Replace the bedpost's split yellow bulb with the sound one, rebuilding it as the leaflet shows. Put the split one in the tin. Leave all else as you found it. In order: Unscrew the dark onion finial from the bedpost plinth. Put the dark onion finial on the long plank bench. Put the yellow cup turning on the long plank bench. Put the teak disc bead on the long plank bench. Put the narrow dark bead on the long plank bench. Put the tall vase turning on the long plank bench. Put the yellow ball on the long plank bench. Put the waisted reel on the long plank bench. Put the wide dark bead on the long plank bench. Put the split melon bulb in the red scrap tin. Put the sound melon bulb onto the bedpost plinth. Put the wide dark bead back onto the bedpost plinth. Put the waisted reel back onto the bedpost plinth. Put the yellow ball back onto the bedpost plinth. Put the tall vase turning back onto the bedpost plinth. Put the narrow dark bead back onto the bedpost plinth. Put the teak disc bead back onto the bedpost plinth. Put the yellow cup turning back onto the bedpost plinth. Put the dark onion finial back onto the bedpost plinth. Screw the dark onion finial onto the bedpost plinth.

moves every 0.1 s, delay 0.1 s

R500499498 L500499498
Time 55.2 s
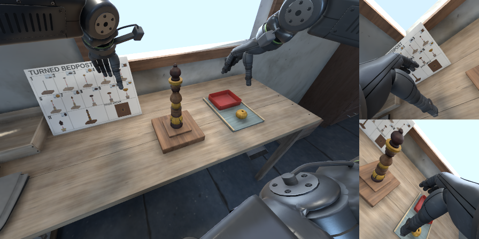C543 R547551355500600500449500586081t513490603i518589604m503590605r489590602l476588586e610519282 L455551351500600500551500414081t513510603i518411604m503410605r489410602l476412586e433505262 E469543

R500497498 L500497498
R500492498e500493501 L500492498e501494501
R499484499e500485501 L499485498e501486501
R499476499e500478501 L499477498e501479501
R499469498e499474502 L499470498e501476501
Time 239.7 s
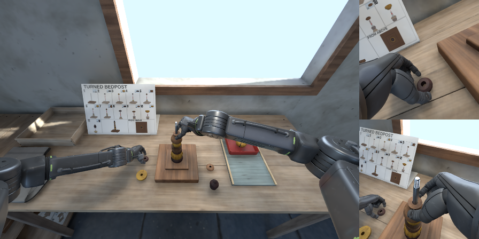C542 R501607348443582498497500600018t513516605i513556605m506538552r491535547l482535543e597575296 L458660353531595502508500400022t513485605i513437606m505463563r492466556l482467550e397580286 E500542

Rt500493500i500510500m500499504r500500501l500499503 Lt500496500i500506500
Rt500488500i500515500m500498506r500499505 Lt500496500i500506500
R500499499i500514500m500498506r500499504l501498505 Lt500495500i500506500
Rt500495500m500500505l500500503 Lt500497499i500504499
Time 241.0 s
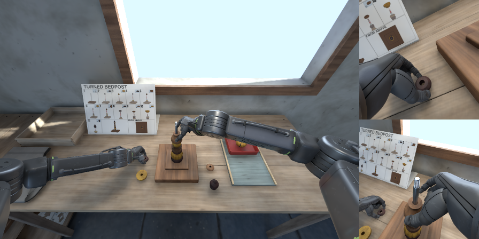C542 R502605348443582498498500600034t513507605i513571606m506536562r491534555l482533549e597574295 L458659353531595502508500400018t513483604i513442605m506463557r492466551l482467546e397579286 E500542

R523488498501500498500t500498500i500502500 L501454499
R531500496501500495500m500500501r500500501l500500501 L502440498e487468498
R536517494501500491500 L506433497e488463499
R539532492500499489500 L510431496500501500500
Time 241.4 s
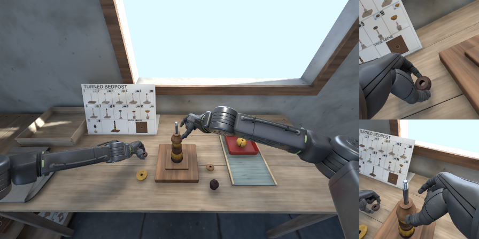C542 R509604348446584499498500600036t513506605i513573606m505536562r492534555l482533550e603572292 L459645353531595503508500400018t513483604i513442605m506463557r492465551l482466546e393570285 E500542

R541542492500499487500e519502482 L515431496500503500500t500494499i500506499
R543545491500499487500 L519431495500504500500t500493499
R543547491501499486500 L522432494500505500500i501507499r500499499l500500499
R542546491501499486500 L524433493500505500500t500492499i501508499m500499499r500499498
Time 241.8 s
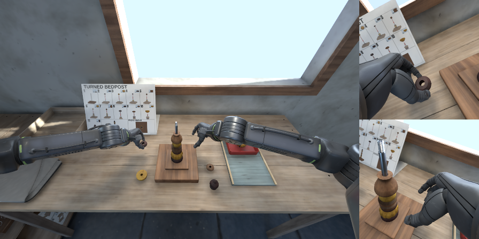C542 R523618345458591499496500600036t513505605i513573606m505536562r492534555l482533550e610574285 L463623352531595502505501400017t513483604i512442605m506463556r492465551l482466546e391560285 E500542

R538542491501500486500 L525433493500506500500m500499498
R534539492501500486500 L527434493500506500500t501492499l500499499e508469509
R529538493500500487500 L530436494500506500500
R526541495500500490500 L537441494500505500500t501493499i501507499
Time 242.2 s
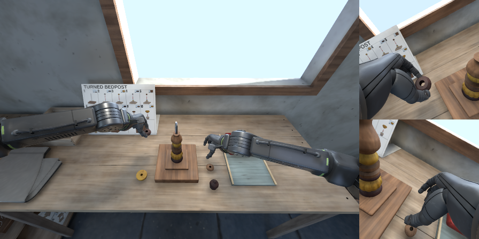C542 R535632343473596499496499600036t513505605i513573606m505536562r492534555l482533550e613576280 L471601350531595501499501400018t512482604i512442606m506462555r492464549l482465544e393550288 E500542

R522549495 L543448494i501507498
R516548496e498517494 L544460494t500492499i501508498
R510541497e496514497 L539474495e528483520
R505527498 L528487496
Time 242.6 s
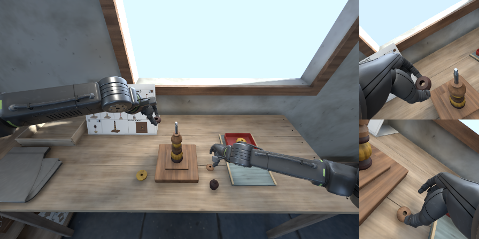C542 R543649341479598499496500600037t513505605i513573606m505536562r492534555l482533550e612581278 L486584348530595499496501400018t512483605i512442605m506462555r492464549l482465544e401543295 E500542

R502514498 L515494498
Lt501493499i501506499
Lt501495499i501504499m500500501l500501500
Lr500500501l500501501
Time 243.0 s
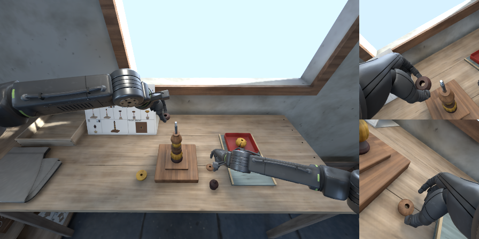C542 R543653341479598499496500600037t513505605i513573606m505536562r492534555l482533550e612582278 L490582348531595499496501400018t513483605i512442605m506462555r492464549l482465544e405541297 E500542

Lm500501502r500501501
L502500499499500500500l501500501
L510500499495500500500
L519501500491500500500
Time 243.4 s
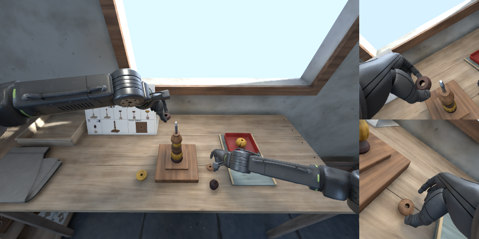C542 R544653341479598499496500600037t513505605i513573606m505536562r492534555l482533550e612582278 L492583348531595496496498400018t513483604i513442605m506463557r492465550l482466545e406541297 E500542

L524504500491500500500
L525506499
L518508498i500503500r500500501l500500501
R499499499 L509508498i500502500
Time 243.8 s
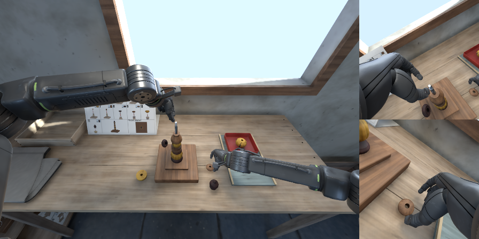C542 R543653341479598499496500600037t513505605i513573606m505536562r492534555l482533550e612582277 L499585348530595490496491401011t513478604i513446605m506463557r492465550l482466546e412541302 E500542

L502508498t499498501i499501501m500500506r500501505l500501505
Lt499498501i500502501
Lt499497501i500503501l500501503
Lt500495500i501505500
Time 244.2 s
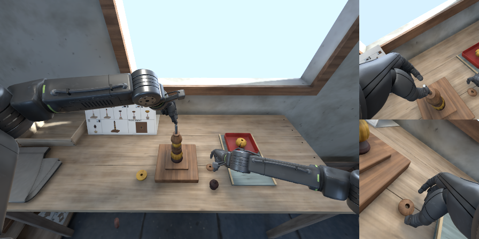C542 R543653341479598499496500600037t513505605i513573606m505536562r492534555l482533550e612582278 L500587348531595490496491400008t513476605i513448606m506464562r492466555l482467550e413542302 E500542

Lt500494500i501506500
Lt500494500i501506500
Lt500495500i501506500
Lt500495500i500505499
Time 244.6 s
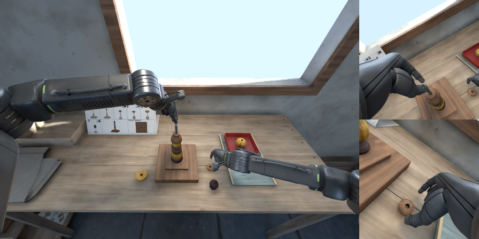C542 R543653341479598499496500600037t513505605i513573606m505536562r492534555l482533550e612582278 L500587348531595490496491400000t513470605i514454606m506463562r492466555l482467550e413542302 E500542

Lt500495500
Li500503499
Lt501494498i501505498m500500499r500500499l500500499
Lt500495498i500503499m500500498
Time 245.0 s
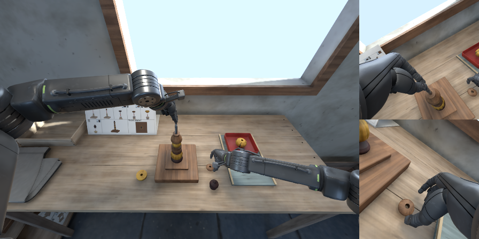C542 R543653341479598499496500600037t513505605i513573606m505536562r492534555l482533550e612582278 L500587348531595490496491400000t513468605i514459605m506463562r492466555l482467550e413542302 E500542

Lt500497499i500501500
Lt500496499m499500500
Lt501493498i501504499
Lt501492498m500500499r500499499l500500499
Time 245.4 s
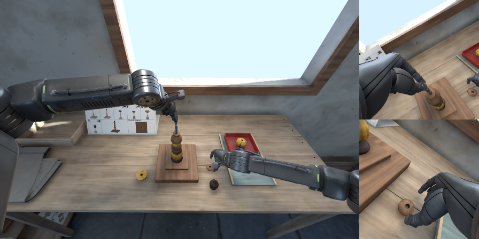C542 R543653341479598499496500600037t513505605i513573606m505536562r492534555l482533550e612582278 L500587348531595490496491400000t512467605i514458605m505463561r492466554l482467549e413542302 E500542

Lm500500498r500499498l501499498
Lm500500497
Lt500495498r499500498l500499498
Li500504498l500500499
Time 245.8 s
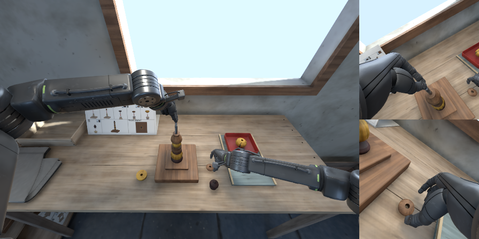C542 R543653341479598499496500600037t513505605i513573606m505536562r492534555l482533550e612582278 L500587348531595490496491400000t512466605i515457605m505463558r492466552l482466547e413542302 E500542

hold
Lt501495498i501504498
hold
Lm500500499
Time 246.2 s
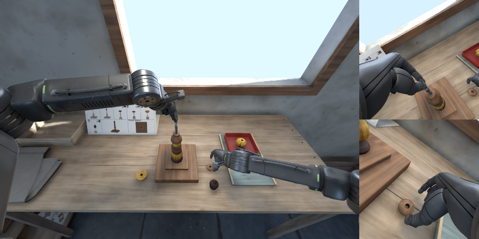C542 R543653341479598499496500600037t513505605i513573606m505536562r492534555l482533550e612582278 L500587348531595490496491400000t512466604i515457605m505463558r491466551l482466547e413542302 E500542

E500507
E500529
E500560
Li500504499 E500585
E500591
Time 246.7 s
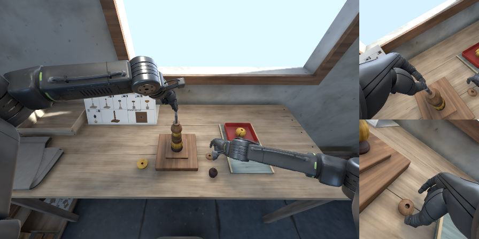C554 R543649343479598499496500600037t513505605i513573606m505536562r492534555l482533550e612579280 L500583350531595490496491401000t512465604i515457605m505463557r491466551l482466547e413539305 E500554

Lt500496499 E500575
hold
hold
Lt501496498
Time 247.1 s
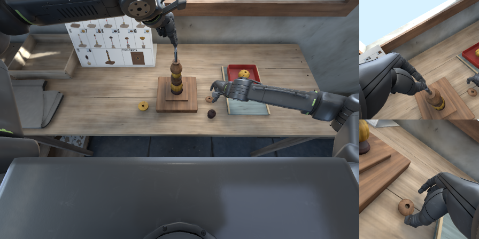C568 R544645347479598499496500600037t513505605i513573606m505536562r492534555l482533550e612575284 L500579354531595490495491401000t512466604i514457605m505463557r491466551l482466547e413535309 E500568

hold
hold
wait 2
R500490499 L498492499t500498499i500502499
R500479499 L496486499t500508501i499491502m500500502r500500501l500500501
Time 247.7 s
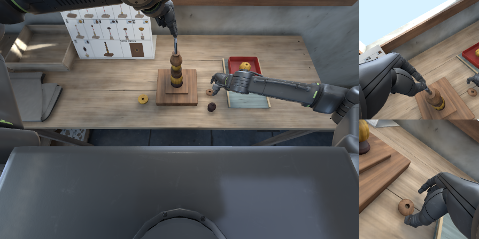C569 R544645347479598499496500600037t513505605i513573606m505536562r492534555l482533550e612575284 L500579354531595490495491401000t512466604i514457605m505463557r491466551l482466547e413535309 E500569

R500460499 L486484498501500497500t500522501i499477502m500500504r500501502l500501502
R501446499500500501500 L475487498502500493500t500526500i499472500m500500505r501501503l501501503
R502440499500500504500 L459491498503499488500m500500502l501501502
R503441499500500509500 L446494498504499485500i499490498m500500501r500500502
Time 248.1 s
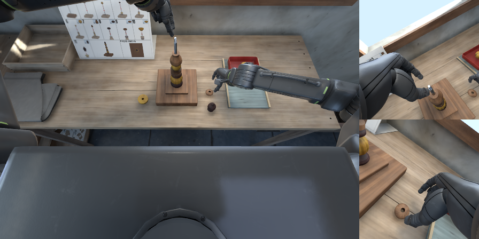C569 R544630348478597499497500600037t513505605i513573606m505536562r492534555l482533550e615568283 L493574354537593492495493400030t512490604i513431606m505464562r492467554l482468549e405536304 E500569

R505440500499500512500e517472487 L439497498504499483500l500500501e444519452
R507437501499501515500e516471485 L439498498505500483500m500500501
R508433501499501516500e516470483 L450498498504500486500t500500501i500501500
R509430501499501517500 L463498499503500490500
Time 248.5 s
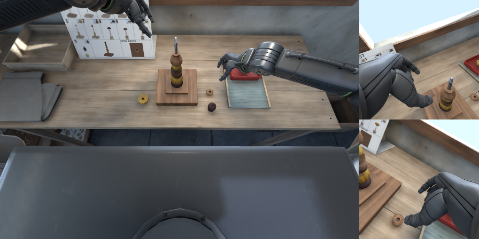C569 R546612348465594499497500600037t513505605i513573606m505536562r492534555l482533550e622559278 L477573355552586496495498400035t512493604i512428605m505464562r492467555l482468550e389542289 E500569

R509429501499500517500 L479499499
R509432501500500516500 Lt501499500
R507444500500500514500
R505458500500500510500
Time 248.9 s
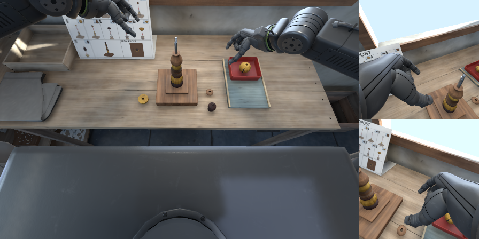C569 R548587349447585499498500600037t513505605i513573606m505536562r492534555l482533550e625552272 L470573355557582497495500400034t513492605i513429605m505464563r492467555l482468550e385543284 E500569

R503474499500500506500
hold
R500495499
hold
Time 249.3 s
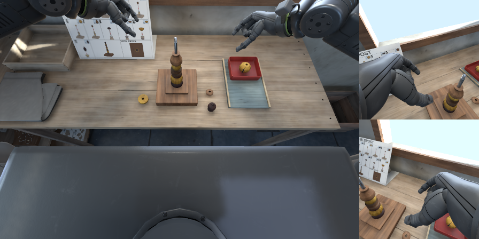C569 R549581349443582499498500600037t513505605i513573606m505536562r492534555l482533550e626551270 L470573355557582497495500400033t513492605i513429605m505464563r492467555l482468550e385543284 E500569

hold
hold
E506499
E525496
E554491
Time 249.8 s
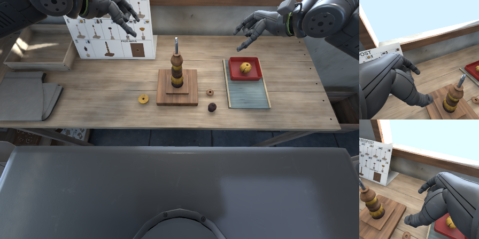C568 R552580347443582501501500600037t513505605i513573606m505536562r492534555l482533550e627551266 L473573356557582495492500400033t513492605i513429605m505464563r492467555l482468550e386543288 E502568

E587485
E616480
E638476
E651474
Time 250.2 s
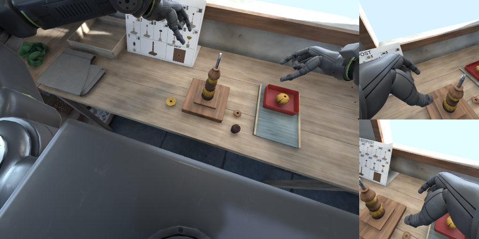C563 R601582305451582530551500586037t513505605i513573606m505536562r492534555l482533550e624552198 L537574352547582467443500418033t513492605i513429605m505464563r492467555l482468550e428544338 E532563

E654473
E648475
E632477
E608482
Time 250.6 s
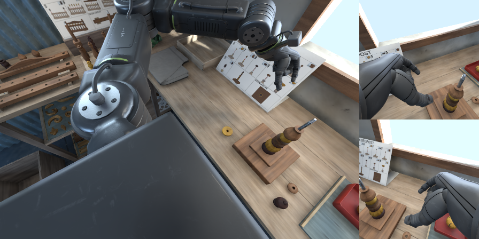C557 R623583232478582553592500539037t513505605i513573606m505536562r492534555l482533550e579554132 L599576308519582446405500467033t513492605i513429605m505464563r492467555l482468550e502546360 E568557

E577487
hold
hold
hold
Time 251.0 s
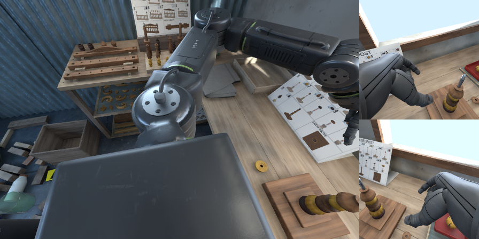C555 R620584208489582556598500520037t513505605i513573606m505536562r492534555l482533550e557554118 L612576287507582443401500487033t513492605i513429605m505464563r492467555l482468550e527547357 E580555

hold
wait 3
E498500
E488499
E471498
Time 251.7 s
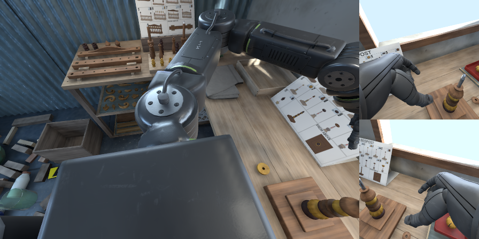C555 R620584209488582556598500521037t513505605i513573606m505536562r492534555l482533550e558554118 L611576288508582443401500486033t513492605i513429605m505464563r492467555l482468550e526547357 E579555

E449498
E425497
E402496
E381495
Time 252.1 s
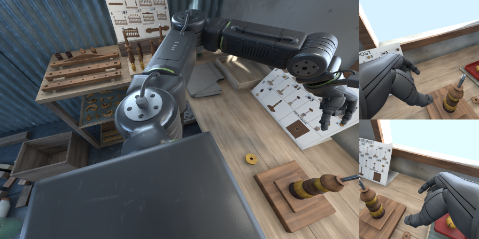C554 R623584236476582552591500542037t513505605i513573606m505536562r492534555l482533550e582554134 L596577311521582447407500464033t513492605i513429605m505464563r492467555l482468550e497547359 E566554

E363494
E348493
E335493
E326493
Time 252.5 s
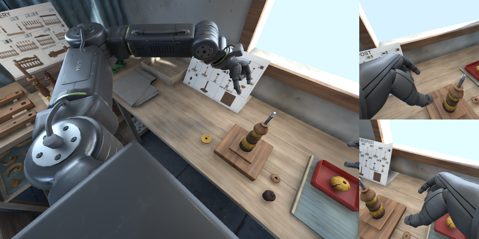C553 R593585312448582524542500591037t513505605i513573606m505536562r492534555l482533550e628555208 L525577353550582472451500413033t513492605i513429605m505464563r492467555l482468550e418547327 E526553

E320493
E318492
E319492
E325492
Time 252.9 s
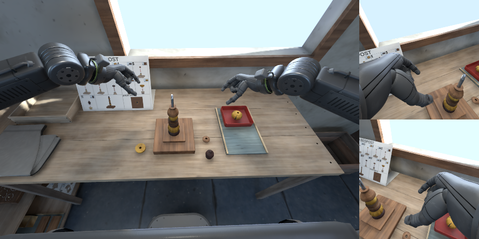C551 R510585353446582480465500594037t513505605i513573606m505536562r492534555l482533550e608555304 L433578333555582516528500404033t513492605i513429605m505464563r492467555l482468550e376548238 E481551

E333493
E345494
E360494
E379495
